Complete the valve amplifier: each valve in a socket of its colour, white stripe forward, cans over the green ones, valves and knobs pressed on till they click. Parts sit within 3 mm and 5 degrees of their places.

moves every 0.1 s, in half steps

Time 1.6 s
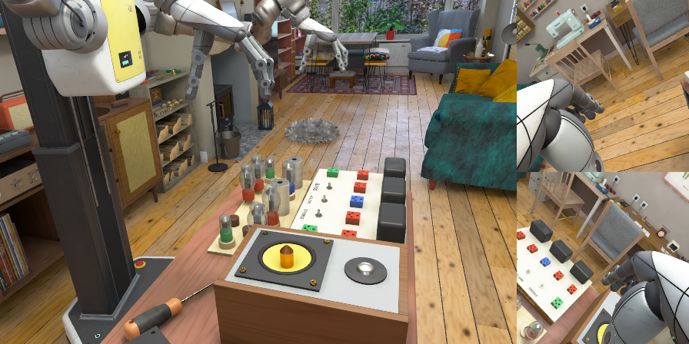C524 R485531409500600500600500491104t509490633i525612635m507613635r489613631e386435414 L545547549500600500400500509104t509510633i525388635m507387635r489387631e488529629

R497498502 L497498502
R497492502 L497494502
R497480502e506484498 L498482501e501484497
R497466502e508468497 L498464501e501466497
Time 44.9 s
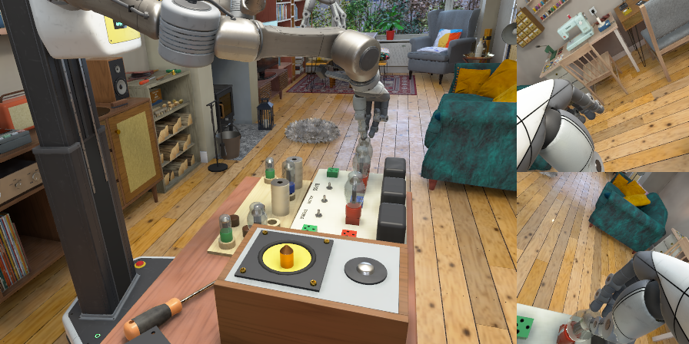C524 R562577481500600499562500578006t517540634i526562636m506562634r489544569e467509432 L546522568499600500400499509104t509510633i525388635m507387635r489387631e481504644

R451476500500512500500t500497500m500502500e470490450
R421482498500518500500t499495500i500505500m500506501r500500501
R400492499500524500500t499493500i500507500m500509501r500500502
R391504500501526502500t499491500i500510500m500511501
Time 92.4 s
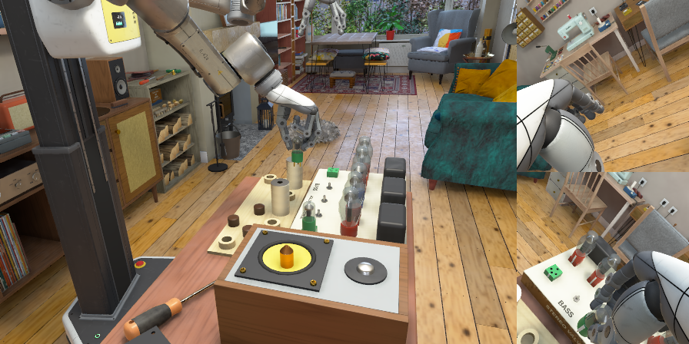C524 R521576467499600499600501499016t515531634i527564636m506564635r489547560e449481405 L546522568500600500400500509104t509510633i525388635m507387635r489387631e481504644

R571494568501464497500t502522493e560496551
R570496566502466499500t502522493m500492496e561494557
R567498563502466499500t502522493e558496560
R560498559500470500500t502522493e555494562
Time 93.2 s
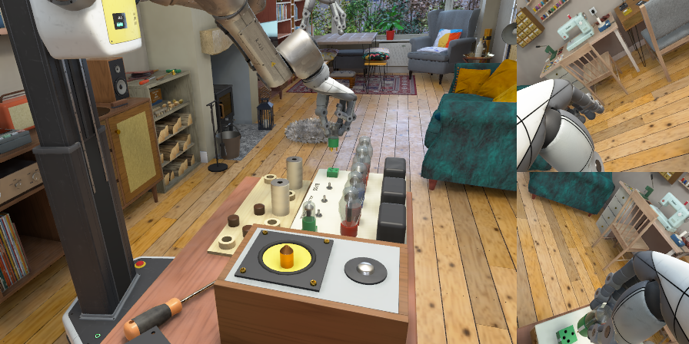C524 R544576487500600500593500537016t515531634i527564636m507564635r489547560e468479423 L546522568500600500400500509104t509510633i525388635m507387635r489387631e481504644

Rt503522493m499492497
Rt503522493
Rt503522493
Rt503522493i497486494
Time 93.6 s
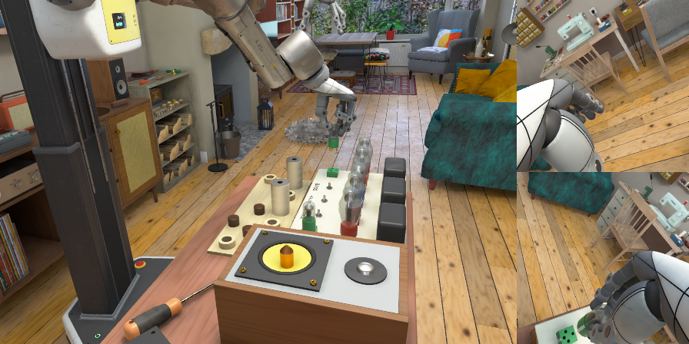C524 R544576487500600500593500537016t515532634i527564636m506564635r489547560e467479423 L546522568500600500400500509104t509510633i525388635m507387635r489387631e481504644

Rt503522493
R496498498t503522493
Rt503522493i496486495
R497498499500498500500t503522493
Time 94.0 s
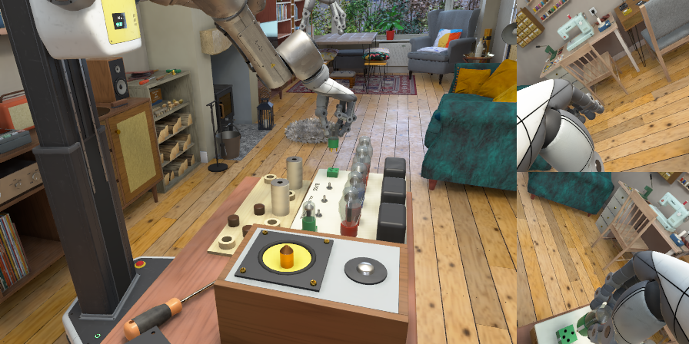C524 R544576487500600500593500537016t515531634i527563636m506564635r489547560e467479423 L546522568500600500400500509104t509510633i525388635m507387635r489387631e481504644

Rt503522493
R497498502500500500500t503522493
R497506502500502500500t503522493
R498520501t503522493i497485494
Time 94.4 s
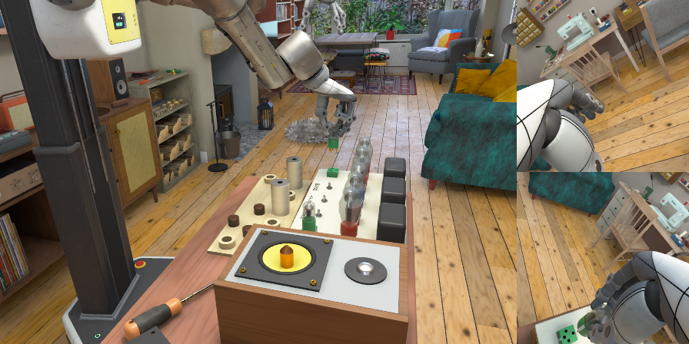C524 R544577487500600500593500537016t515532634i526564636m506564635r489547560e467480423 L546522568500600500400500509104t509510633i525388635m507387635r489387631e481504644

R500536500500504500500t503522493
R501550502t503522493
R499550503500504500500t502522493
R498536501t502522493m500493497
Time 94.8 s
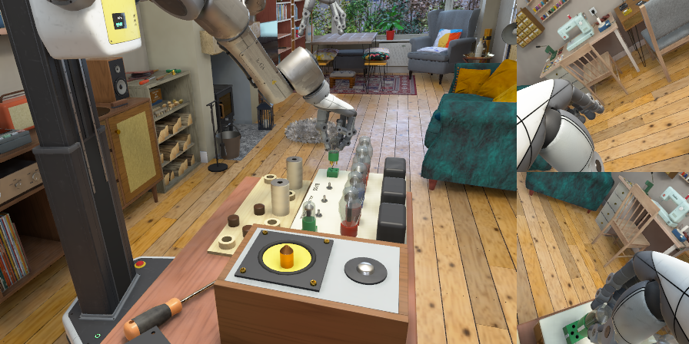C524 R545587487499600500594501534016t515531634i525564636m506564635r489547560e468489425 L546522568500600500400500509104t509510633i525388635m507387635r489387631e481504644

R496524501t502522493
R496516501t502522493
R497514499t502522493
R499516498t502522493
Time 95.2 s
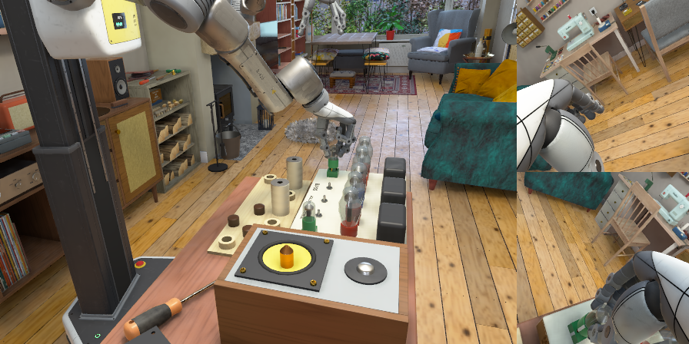C524 R544591488500600500594500534016t515531634i525564636m506564635r489547560e467493426 L546522568500600500400500509104t509510633i525388635m507387635r489387631e481504644

R497516499t502522493
Rt502522493
Rt502522493
Rt502522493
Rt502522493
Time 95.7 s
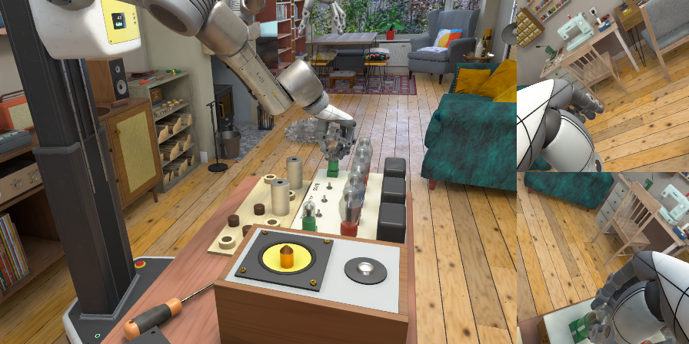C524 R545592488500600500594500534016t515531634i525564636m506564635r489547560e467494426 L546522568500600500400500509104t509510633i525388635m507387635r489387631e481504644

R497504499t501511498i499492498m500497499e506500508
R497502499t500501500i500500501m500499500e506496508
R497500499t500499500i500501500m500501500
hold
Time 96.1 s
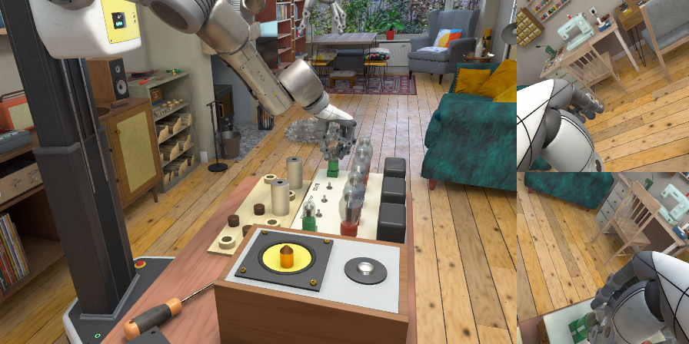C524 R545592488500600500594500534019t515529635i526565637m506564635r489547560e468493426 L546522568500600500400500509104t509510633i525388635m507387635r489387631e481504644

Ri500501499m500501500
Rt500499500m500502500
R496488501t499496500i499505500m500506500
R494470499t499492499i500512499m500511499r500498505
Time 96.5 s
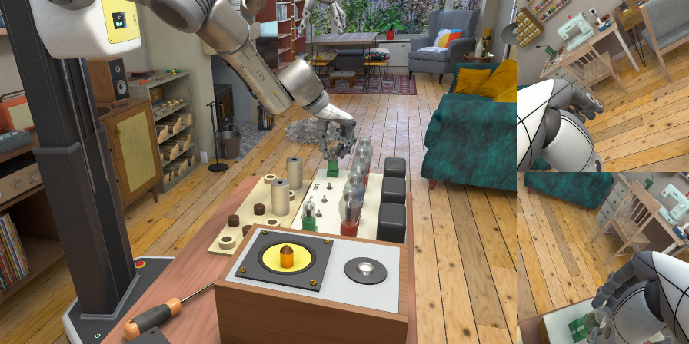C524 R544591487500600500594500534026t515526635i525569636m506569635r489547561e468493426 L546522568500600500400500509104t509510633i525388635m507387635r489387631e481504644

R494458499t501506500i500500499m501500500r500497511
R496454498t501512498i500493499m500493499r500497509
R494466499t500503500i500500501m500500501r500499505
Rt500500501i500501500m500501500
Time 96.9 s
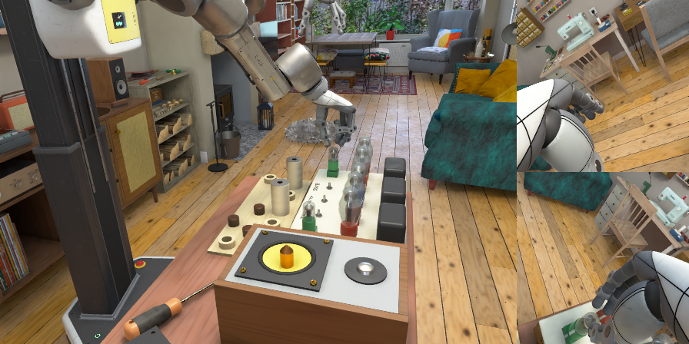C524 R544583487500600500594500534022t515532634i526570635m507569635r489543571e467486424 L546522568500600500400500509104t509510633i525388635m507387635r489387631e481504644

Rt500502501i500499501m500498501r500500501
R500498500t501507500i500495500m500495500
Rt501507500i500495500m500495500
Rt501505500i500494500m500494500
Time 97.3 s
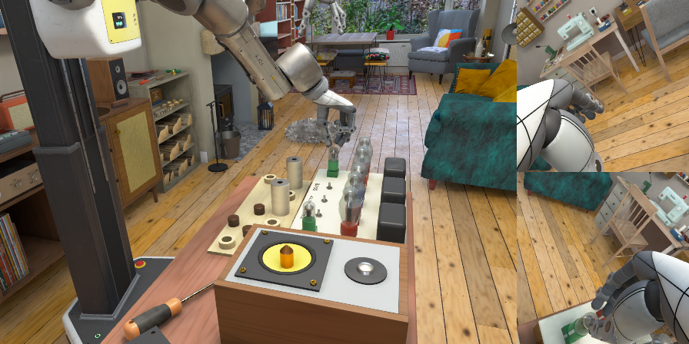C524 R544583487500600500594500534011t516538635i526565636m507565636r489543571e467486424 L546522568500600500400500509104t509510633i525388635m507387635r489387631e481504644

Rt501508497i499495498m500496498r500500499
Rt502520492i498489496m500490495r500500497
R497502499t500501500i500499500m500499500r499500500
R497508499t500504499i500497500m500497500r500500499
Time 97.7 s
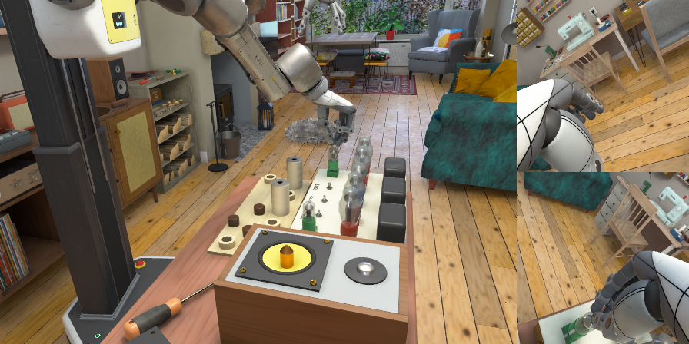C524 R544584487500600500594500534000t518546632i525560635m507558634r489543570e467486424 L546522568500600500400500509104t509510633i525388635m507387635r489387631e481504644

R498514501t499497501i500500501m500502501r500500497
R496518501t499494502i501502501m500502501r500500501
R493520500m500503502
R493526500i501500500m500504502r500500503
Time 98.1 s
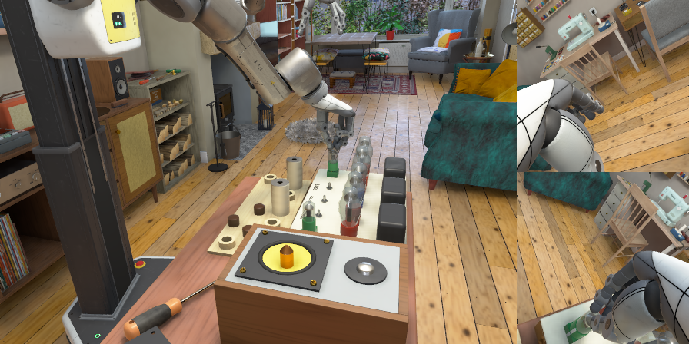C524 R544586487500600500594500534000t517542634i526560635m506557633r489543571e467488424 L546522568500600500400500509104t509510633i525388635m507387635r489387631e481504644

R496528501t500502499i499498499m500501501r500501500
R493530500t500504499i499497499r500500497
R491534501t500505499i499497499m500501502
Rt500505499r500500497
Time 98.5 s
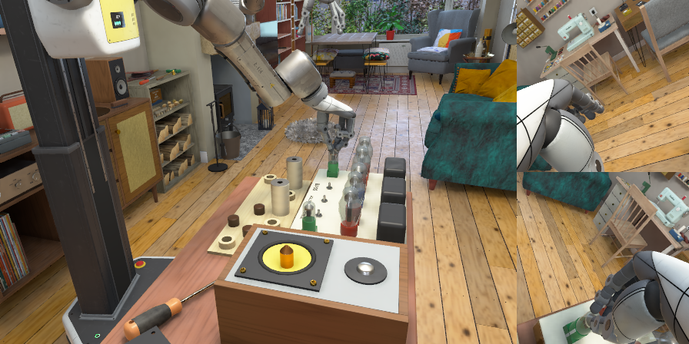C524 R544586487501600500594499534000t517541634i525559635m506557632r489543569e467490424 L545521568500600500400500509104t509510633i525388635m507387635r489387631e481504644

Rr500500497
Rr500501497
hold
R491522501t500504499i500498500
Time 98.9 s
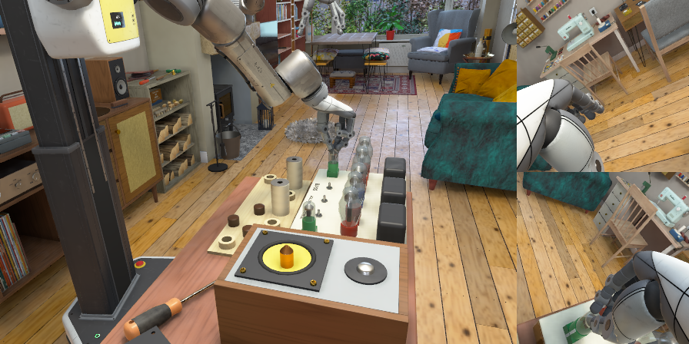C524 R544586487501600500594499534000t517541634i525559635m506557632r489544565e467490425 L545522568500600500400500509104t509510633i525388635m507387635r489387631e481504643

R493502500t500501500i500501500m501505503r500500502e506492505
R483488504t499495500i500505500m501508503r500499505
R467478513t498490501i501509500m501512503r500499506
R440480522t498487501i500512501m500514502
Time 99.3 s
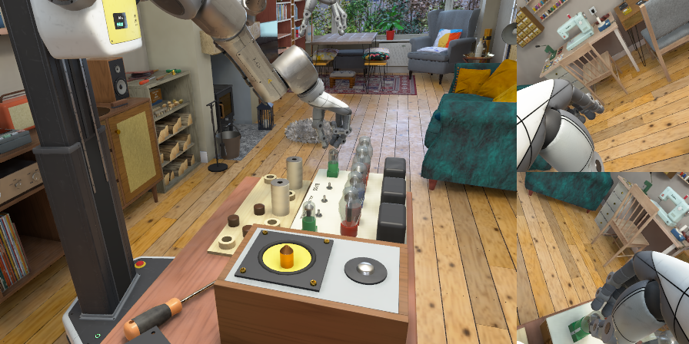C524 R542585488500600500594500534011t516537634i526564635m507565635r489543570e467487423 L547522568499600500400499509104t509510633i525388635m507387635r489387631e481504644

R414492527t498488500i500512500m500512500
R406510529t498489500i500511500m500510500e479526480
R414526527t498489500i500511500m500509500e486532490
R437536521t498489500i500511500m500510500
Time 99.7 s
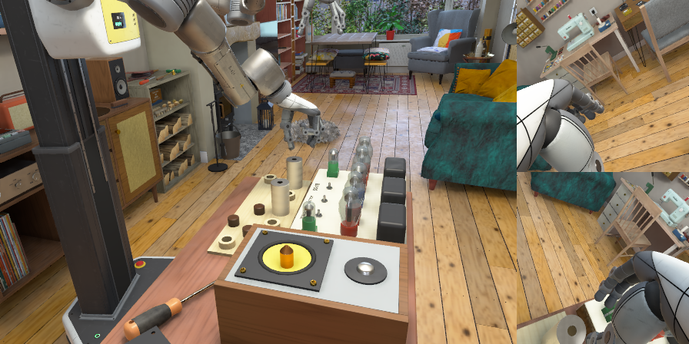C524 R522587495500600500594500534044t514521634i526581635m507581636r489543571e462491418 L546522568500600500400500509104t509510633i525388635m507387635r489387631e481504644

R464536515i500508500m500508500
R486526507
R494512502
Rt500499500
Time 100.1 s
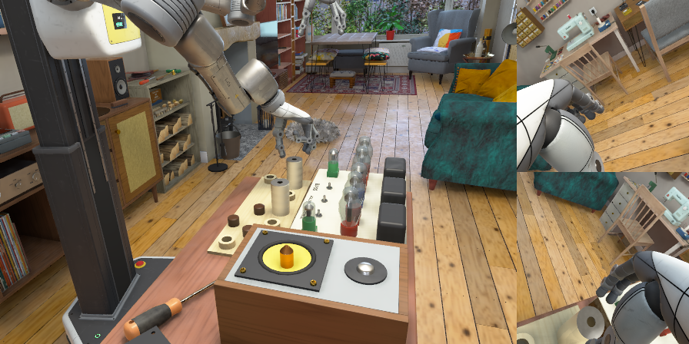C524 R519592496500600500594500534056t513515634i526587635m507587636r489543571e460497418 L546522568500600500400500509104t509510633i525388635m507387635r489387631e481504644

R497498499
hold
R497504499
R497516499
